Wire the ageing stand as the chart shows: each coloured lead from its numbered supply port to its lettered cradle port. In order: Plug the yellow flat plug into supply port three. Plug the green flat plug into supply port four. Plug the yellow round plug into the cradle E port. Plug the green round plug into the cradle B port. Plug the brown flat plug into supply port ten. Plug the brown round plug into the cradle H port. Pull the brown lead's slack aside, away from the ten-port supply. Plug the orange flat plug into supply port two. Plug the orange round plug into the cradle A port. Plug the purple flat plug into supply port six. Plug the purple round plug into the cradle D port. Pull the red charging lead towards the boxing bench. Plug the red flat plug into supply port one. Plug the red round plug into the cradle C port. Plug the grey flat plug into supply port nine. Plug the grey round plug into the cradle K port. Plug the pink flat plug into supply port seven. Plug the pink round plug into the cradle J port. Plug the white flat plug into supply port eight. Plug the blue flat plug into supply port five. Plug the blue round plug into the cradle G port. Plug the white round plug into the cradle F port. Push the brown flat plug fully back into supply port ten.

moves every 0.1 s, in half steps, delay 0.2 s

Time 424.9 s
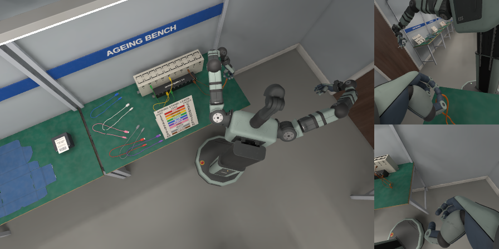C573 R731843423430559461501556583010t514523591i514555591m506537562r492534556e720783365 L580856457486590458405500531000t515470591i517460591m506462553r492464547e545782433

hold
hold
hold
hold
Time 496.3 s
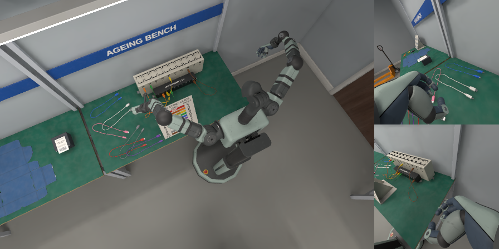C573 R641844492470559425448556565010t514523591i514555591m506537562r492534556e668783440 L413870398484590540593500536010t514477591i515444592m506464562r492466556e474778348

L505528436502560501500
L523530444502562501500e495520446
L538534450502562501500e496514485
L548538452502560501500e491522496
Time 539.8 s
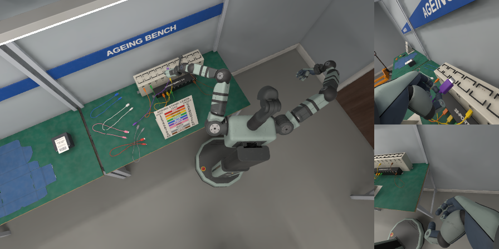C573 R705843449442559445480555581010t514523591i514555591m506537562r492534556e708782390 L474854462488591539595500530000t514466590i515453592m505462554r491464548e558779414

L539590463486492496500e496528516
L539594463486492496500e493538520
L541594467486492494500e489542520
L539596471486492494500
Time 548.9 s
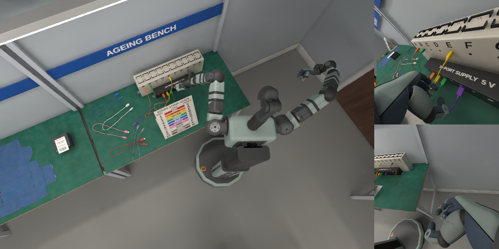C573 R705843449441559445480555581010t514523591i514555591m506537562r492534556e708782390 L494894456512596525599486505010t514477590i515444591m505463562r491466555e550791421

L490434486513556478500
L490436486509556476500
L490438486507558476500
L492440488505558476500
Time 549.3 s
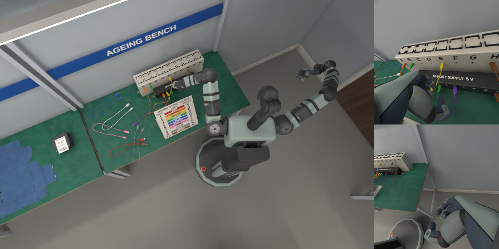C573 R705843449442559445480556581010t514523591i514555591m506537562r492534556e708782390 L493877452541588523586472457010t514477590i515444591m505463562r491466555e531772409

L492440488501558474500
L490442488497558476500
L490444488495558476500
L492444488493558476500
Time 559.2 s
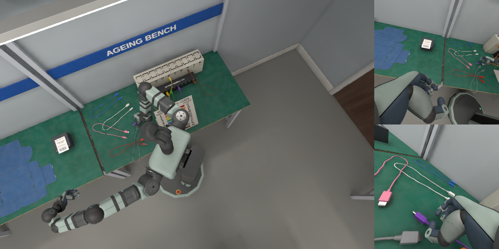C573 R407926394476595481436499577007t514525590i515553591m505536562r492534555e441816411 L346843255573560533568444452010t514477590i515444591m505463562r491466555e395788230

R504510500502500499500
R503502501
Rr500500499
Rt500502500i500498500
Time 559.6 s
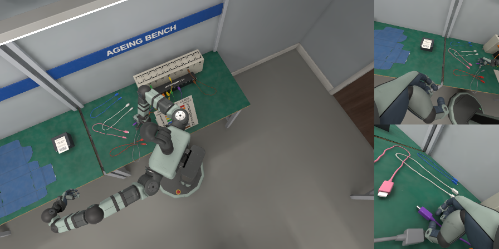C573 R406931394480597485436499577008t515525590i515554591m505536562r492534556e439820409 L346843255573560533568444452010t514477590i515444591m505463562r491466555e395788230

Rt500505500i501495500
hold
Ri500495500
Ri500495500
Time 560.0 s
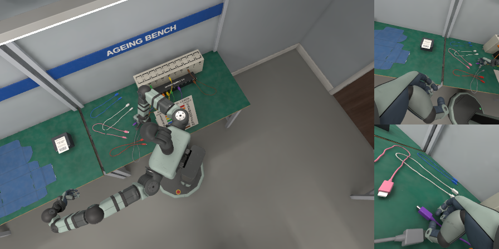C573 R406931394481597485436499577004t515527590i515551592m505536562r492534555e439821409 L346843255573560533567444452010t514477590i515444591m505463562r491466555e395788230

Ri500495500
Rt500502500i501495500
Rt500503500i501496500
Rt500501499i500498499
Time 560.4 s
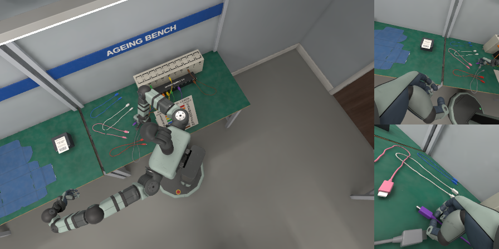C573 R406931394480597485436499577000t515529590i516546592m506536562r492534555e439821409 L346843255573560533568444452010t514477590i515444591m505463562r491466555e395788230

Rt501505498i501495497m500500498r500500499
Rt501509495i502491494m500500497r500500497
Rt500507497i501493496
Rt500504499i501496498m500500497
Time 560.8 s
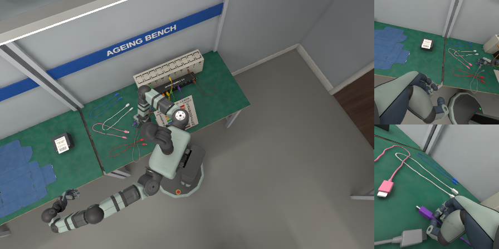C573 R406931394480597485436499577000t515530590i516544592m506536562r492534555e439821409 L346843255573560533567444452010t514477590i515444591m505463562r491466555e395788230

Rm500500497r500500498
Rr500500498
Rm500500497r500500498
hold
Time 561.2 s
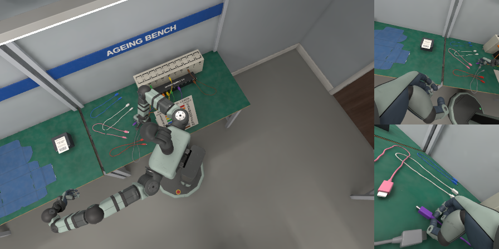C573 R406931394480597485436499577000t515530590i516544592m506537558r492534552e439821409 L346843255573560533567444452010t514477590i515444591m505463562r491466555e395788230

R501498502t500505498m500500497r500501498
R499484512500502500500
R497466523500508500500
R497444534500518500500
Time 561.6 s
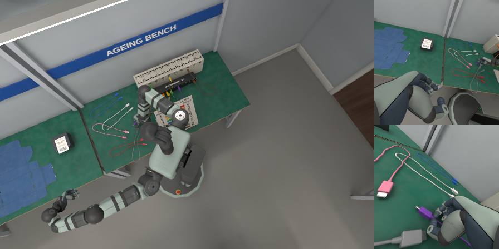C573 R406930394481597485436499577000t515530590i516544592m506537555r492534549e439820409 L346843255573560533567444452010t514477590i515444591m505463562r491466555e395788230

R501428541499526498500m500501499r500501499
R508416549499540498500i501495497
R516408552501550497500t501506497i501494496r500501499
R521408554503556497500t501507497i501493496
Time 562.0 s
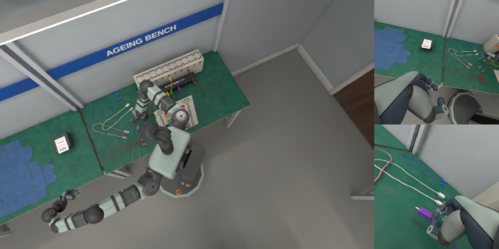C573 R405917402479597488450500586000t515530590i516544592m506537553r492535548e444812414 L346843255573560533567444452010t514477590i515444591m505463562r491466555e395788230

R526414550501560497500t501508496i501492495e498442486
R532420547501562497500t501509496i500491495r500500499e492428471
R535426546500562496500t501510495i500491494e491422460
R539434544500560496500e498422461
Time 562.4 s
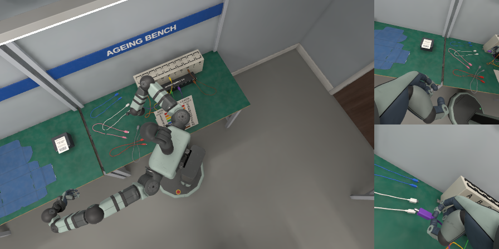C573 R410898414477597498491500600000t514531590i516543592m506538553r492536548e446800415 L346843255573560533567444452010t514477590i515444591m505463562r491466555e395788230

R543440544498560496500i502490494e505430461
R547444547498560496500e511442471
R551450547498560496500e513456479
R558460547498560496500e517470495
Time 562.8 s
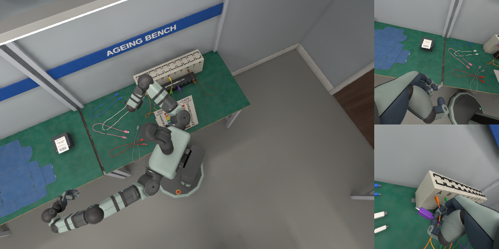C573 R418883424481598508536500593000t514531590i516543592m506538553r492536547e447783408 L346843255573560533567444452010t514477590i515444591m505463562r491466555e395788230

R565470548498560496500t502509496i502491495e519478503
R578484553497558497500t501508496i501492495e525490517
R587500554497556497500t501505498i501495497
R593522549497546499500
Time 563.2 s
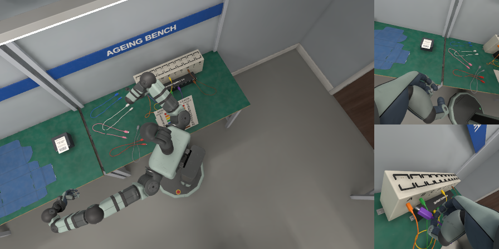C573 R431875435488598514574499567000t514531590i516543592m506538553r492536547e452775406 L346843255573560533567444452010t514477590i515444591m505463562r491466555e395788230

R594540544499534498500
R591556539499524498500
R584566533500516500500
R574568524500510500500
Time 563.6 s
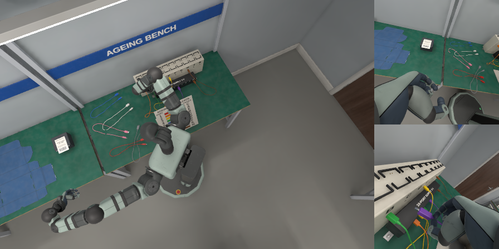C573 R452881446495599515592499540000t514531591i516543592m506538553r492536547e460778416 L346843255573560533568444452010t514477590i515444591m505463562r491466555e395788230

R563564518500506500500
R550554515500504500500
R537540510
R521522504
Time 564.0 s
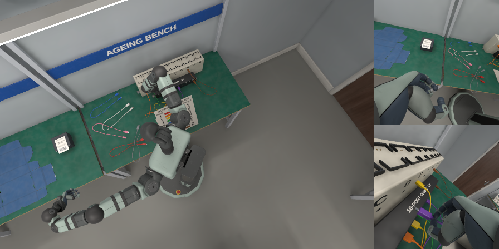C573 R468897451496599515595499532000t514531591i516543592m506538553r492536547e466790426 L346843255573560533568444452010t514477590i515444591m505463562r491466555e395788230

hold
hold
hold
hold
hold
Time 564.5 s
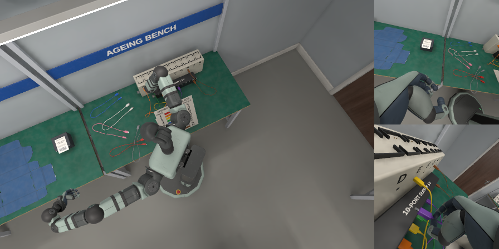C573 R471900452496599515595499532000t514531591i516543592m506538553r492536547e466792427 L346843255573560533568444452010t514477590i515444591m505463562r491466555e395788230

R501500497
hold
hold
hold
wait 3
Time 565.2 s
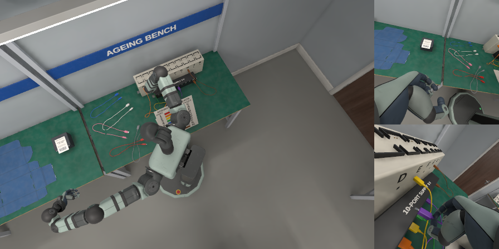C573 R470900452496599515595499533000t514531590i516543592m506538553r492536547e466792427 L346843255573560533568444452010t514477590i515444591m505463562r491466555e395788230

R500498509501502502500
R496496517503502501500
R495494519504502500500
R495494519504504500500
R497494519504504500500
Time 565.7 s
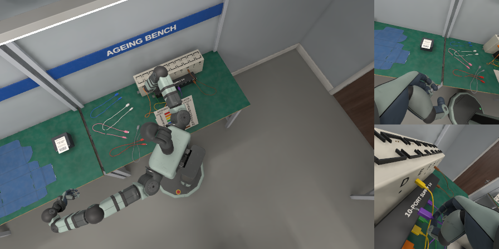C573 R470899454496599517595499532000t514531590i516543592m506538553r492536547e466792427 L346843255573560533568444452010t514477590i515444591m505463562r491466555e395788230

R498494521504502498500
R495496519504502498500
R495498518
R493498518
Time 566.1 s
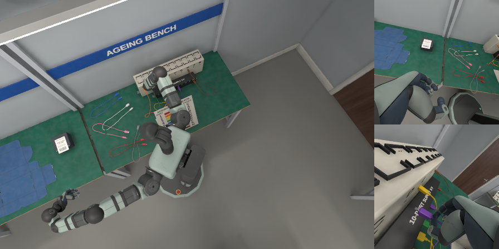C573 R468898459497598520596497529000t514531590i516543592m506538553r492536547e465793426 L346843255573560533568444452010t514477590i515444591m505463562r491466555e395788230

R495498518
R498500514
R498500510
R497500508
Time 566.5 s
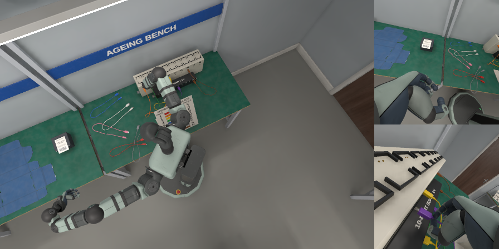C573 R466898463497598520596497529000t514531591i516543592m506538553r492536547e464794426 L346843255573560533568444452010t514477590i515444591m505463562r491466555e395788230

R494500511
R491500515i501494496r500500501
R488500518t502507497i501493496
R486500523t503508497i502492495
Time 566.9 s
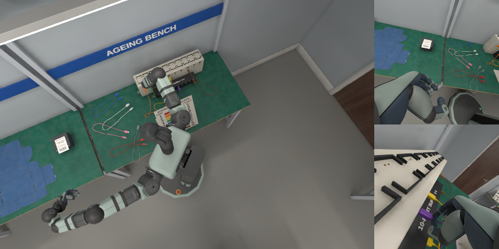C573 R465898464497598520596497529000t513531590i516544592m506538553r492536547e463795426 L346843254573560533568444452010t514477590i515444591m505463562r491466555e395788230

R487500525t504509496i502491494
R487500521i502490494r500500499
Rt504510495i502489493
R496498506
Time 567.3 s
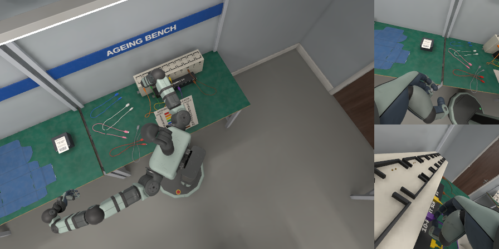C573 R464898466498598520596496529000t511531590i516544592m506538553r492536548e461796426 L347843254573560533568444451010t514477590i515444591m505463562r491466555e395789230

R501498497
R506500493
R509502490
R509500490t503509495i501491494
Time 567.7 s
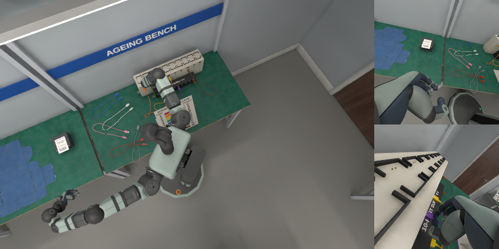C573 R464898466497598521596497529000t512531591i517543592m506538553r492536547e462795426 L346843255573560533567444452010t514477590i515444591m505463562r491466555e395789230

Rt503508496i501492495
Rt502509495i501491494
Rt503510494i502490493
Rt502511494
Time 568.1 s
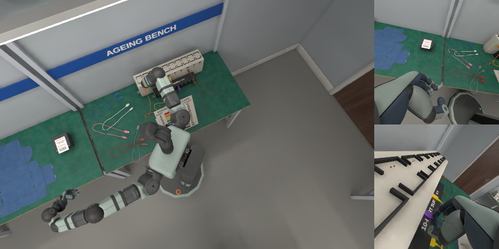C573 R464899465497598521596497529000t514531591i516543592m506538553r492536547e462795426 L346843255573560533568444452010t514477590i515444591m505463562r491466555e395788230

R504498498500500500500
hold
R503498497
hold
R502498499
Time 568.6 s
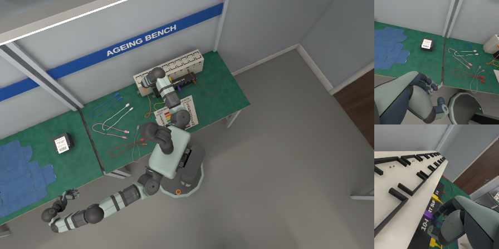C573 R464899465497598521596497529000t514531591i516543592m506538553r492536547e463795426 L346843255573560533568444452010t514477590i515444591m505463562r491466555e395788230

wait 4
Rt502509495i502493495m500500501r500500501
Rt501502497i500501498m500498503r500499504
Rt501495500i499510500m500500505r500498507
Rt501493500i499512500m500500507r500500506
